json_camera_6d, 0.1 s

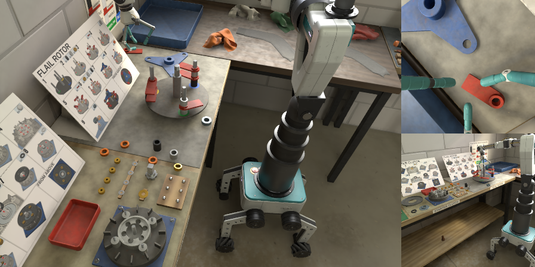R -290 -404 1464, 14 67 73, -99 16 5, 49, tips 0 -31 168, 27 15 168, -27 15 167. Base. Camera 1624, 5 -68 -73
{"arm": {"position": [-0.290, -0.404, 1.464], "rotation": [0.082, 0.729, -0.680, -0.987, 0.156, 0.048], "gripper": 0.049, "thumb": [0.000, -0.031, 0.168], "index": [0.027, 0.015, 0.168], "middle": [-0.027, 0.015, 0.167]}, "base": [0.000, 0.000, 0.000]}

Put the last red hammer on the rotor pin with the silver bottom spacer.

{"arm": {"position": [-0.290, -0.402, 1.467], "rotation": [0.082, 0.729, -0.680, -0.987, 0.156, 0.048], "gripper": 0.049, "thumb": [0.000, -0.031, 0.168], "index": [0.027, 0.016, 0.167], "middle": [-0.027, 0.016, 0.168]}, "base": [0.000, 0.000, 0.000]}
